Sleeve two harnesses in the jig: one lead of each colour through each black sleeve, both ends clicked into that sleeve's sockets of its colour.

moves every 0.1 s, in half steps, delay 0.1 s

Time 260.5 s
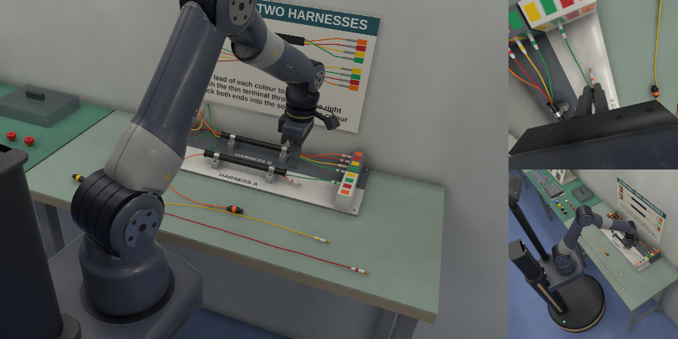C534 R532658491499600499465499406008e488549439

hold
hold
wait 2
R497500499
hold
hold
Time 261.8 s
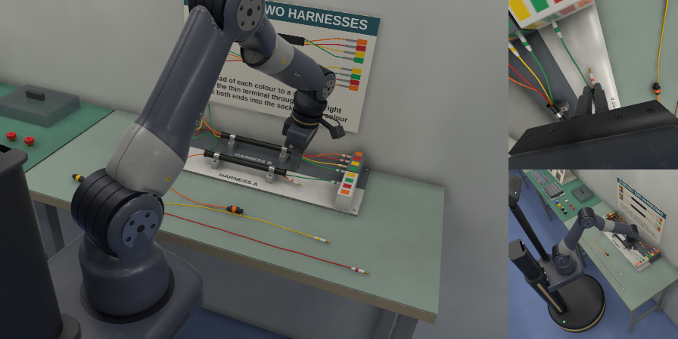C534 R532661491487599505460500408008e493551439

R500540500505504509500
R499530498501502504500
R499516498
hold
hold
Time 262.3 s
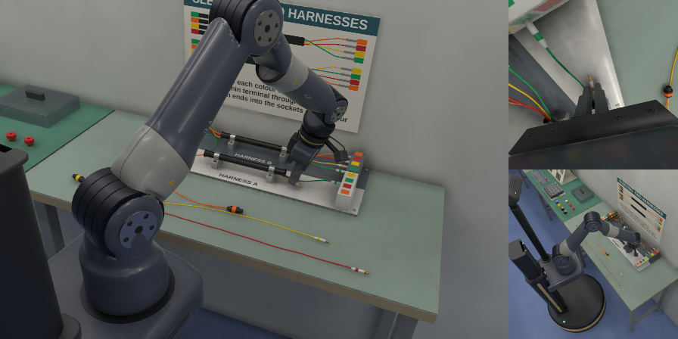C534 R532670491477597510457499410008e500557441

R497500499500500500492
hold
hold
hold
hold
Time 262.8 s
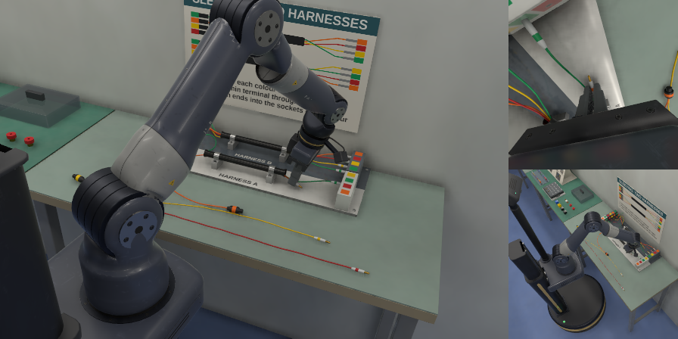C534 R532670491477597510457499410005e500557441

hold
R505492496
R511484494
R518472491
R524462489
R529458481497498493500
R531464469494494485500
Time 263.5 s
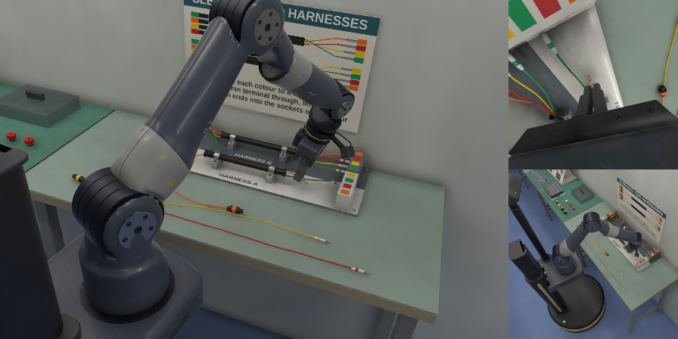C534 R536665489477597510457499410005e500556439

R536484453491490476500
R541506444487488471500
R540522453489490476500
R531528469493494486500
R519526482495496491500
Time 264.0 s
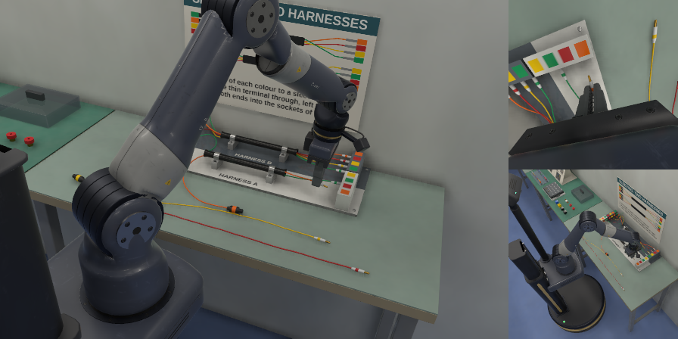C534 R546663478496600501464500407005e498552435

R510516492499498496500
hold
hold
R500500500
hold
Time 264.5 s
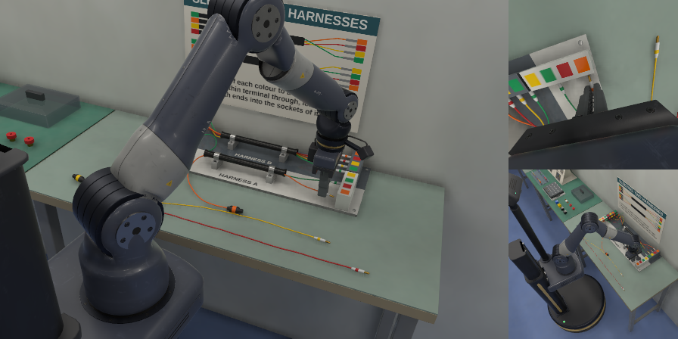C534 R549667476500600499466499406005e500553435

hold
R499498498499500496500
R499498498498500494500
R500496500497500493500
R502498499497500493500
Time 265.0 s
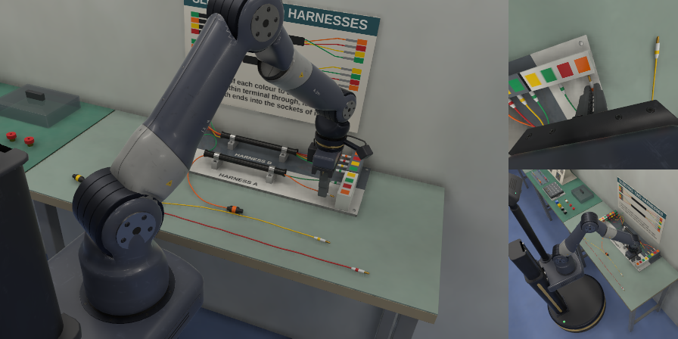C534 R549667476502600498466499406005e499553436

R501498497497500491500
R501498497498500490500
R499498498499500492500
R502498499498500494500
R504498499
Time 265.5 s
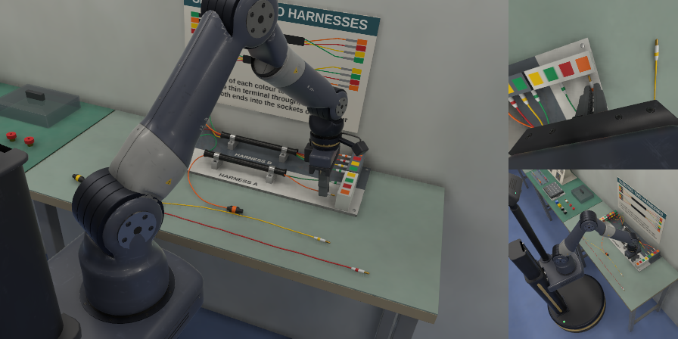C534 R550667476510599496466500406005e497552436

R507500495499500498500
R509500495
R509498495
R511498494
R513500495
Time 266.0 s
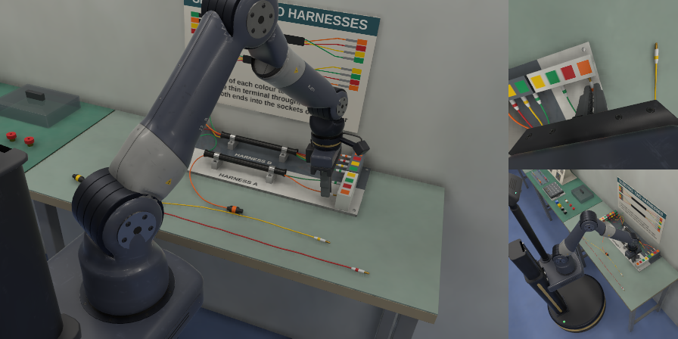C534 R551667475511599495466499406005e497552436

R515500494
R515500494
R519500493
R521500492
R517500494
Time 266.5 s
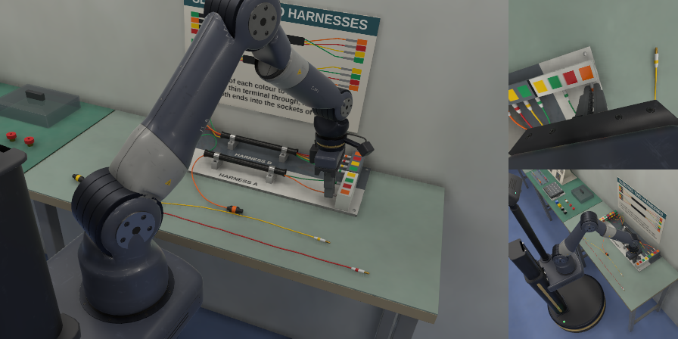C534 R553667475511599495466499406005e499553436

R501500497
hold
hold
hold
hold
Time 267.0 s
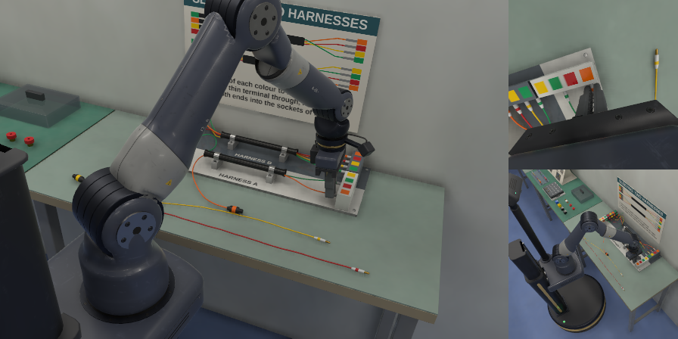C534 R553667475511599495466500406005e499553436

hold
R499500498
R497500499500500500510
R497500499500500500506
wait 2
R499496498
R497490499
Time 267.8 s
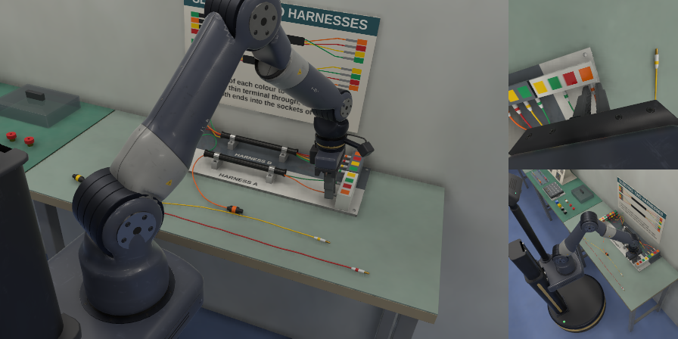C534 R553667475511599495466499406011e498553436

R495480498
R482468498501500502500
R466458495501498502514
R443454489501498504500
R422458486502498506500
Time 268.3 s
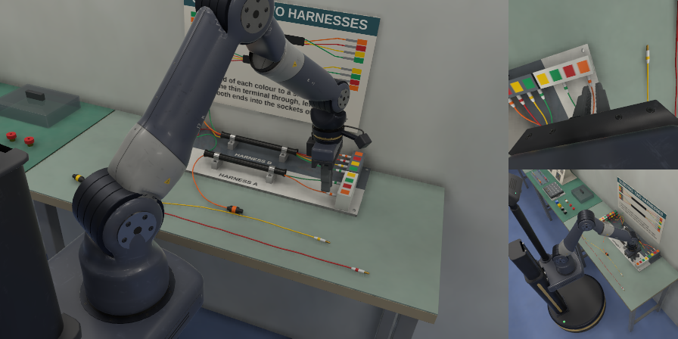C534 R549661474511599496466499406016e494549433

R402468483502498506500
R390482479503498507500
R387498478501496508500
R392510480501496508500
R397518481503498507500
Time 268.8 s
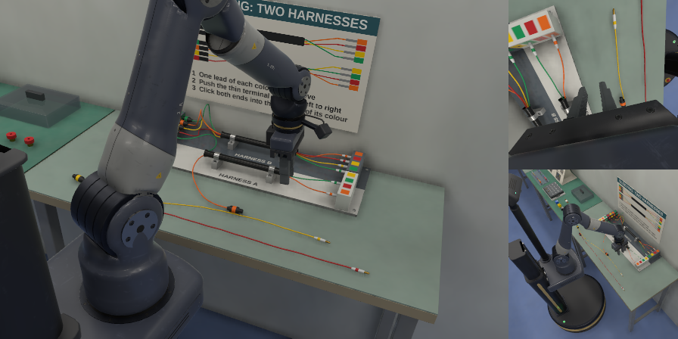C534 R523654470506600498469500405025e478538424

R404522482503498507500
R420522485500498506500
R438520487500498506500
R456516491
R474510495
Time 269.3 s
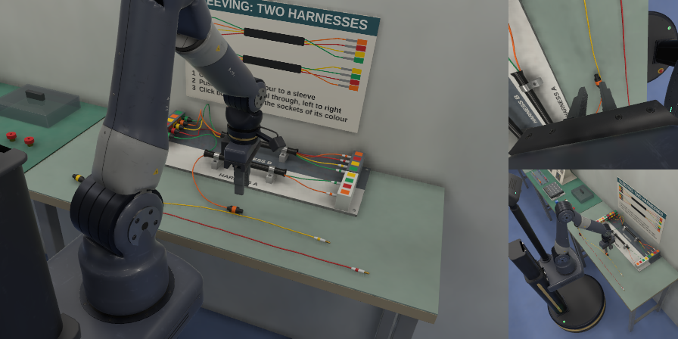C534 R499660465500600499471499404025e470535421

R487504499
hold
R499500498
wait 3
R500500500
hold
hold
R502516499502498499500
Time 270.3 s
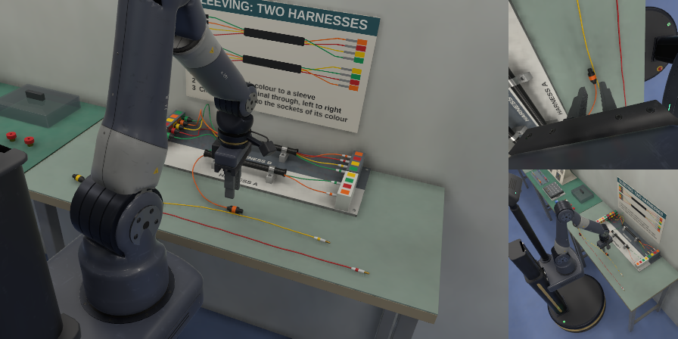C534 R496661465500600499471499404025e469535422

R504534499502496499500
R506546498500494500500
R506550498
R502540499
R500522500
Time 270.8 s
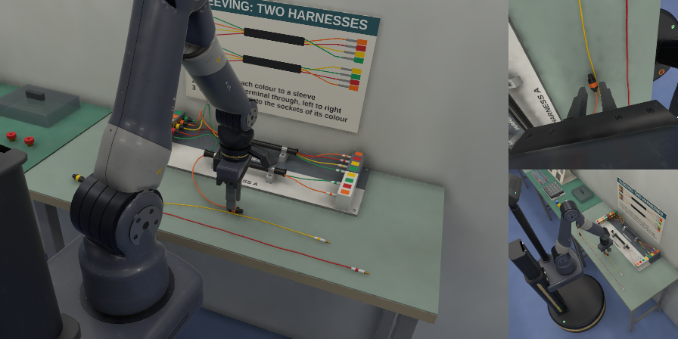C534 R497670464500600499474499403025e474539429

R500508500
hold
hold
R501500497502500499475
hold
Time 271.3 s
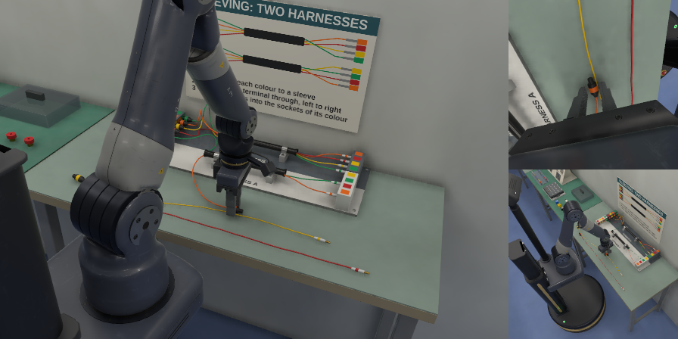C534 R497673465500600500474500403025e475540431

hold
hold
hold
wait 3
R500488500
R498476501
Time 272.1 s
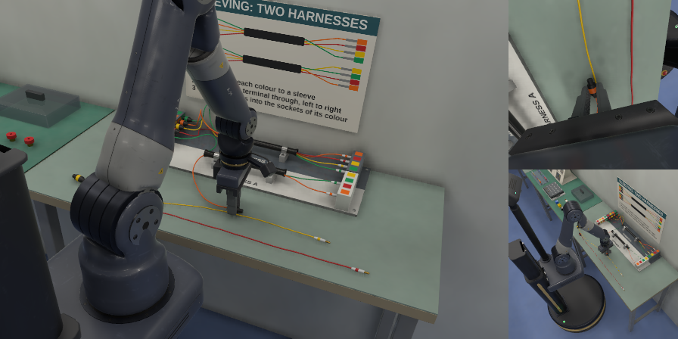C534 R497673464500600500474500403014e475540431

R496460501500504500500
R493448505502510499500
R484448514504522499500
R471454526506536500500
R460468536509550501500
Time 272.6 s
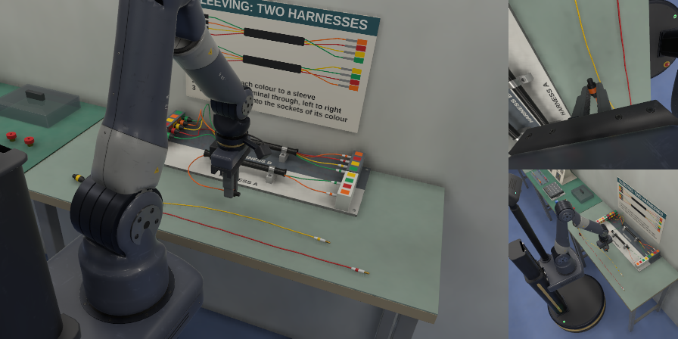C534 R494662467501600502462502408014e469535423

R452482543511560502500
R447490547511566502500
R445492548514568503500
R445492548515570505500
R445492548515570507500
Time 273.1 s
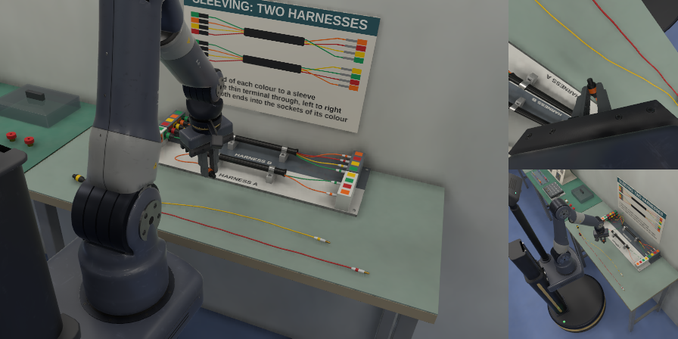C534 R480657479505599511417510445014e462534421

R444494551514570510500
R446494550517570511500
R450494549517570511500
R451494546516568513500
R458496543516568513500
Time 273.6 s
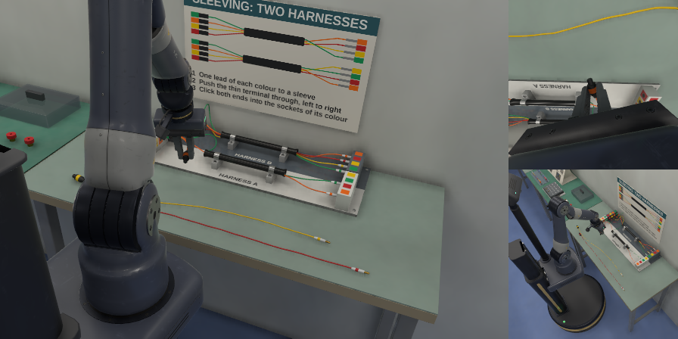C534 R466656493508597521401506510014e456535424

R469500542518568515500
R478502538519566516500
R485506535517566517500
R489506534518566519500
R492506535518566521500
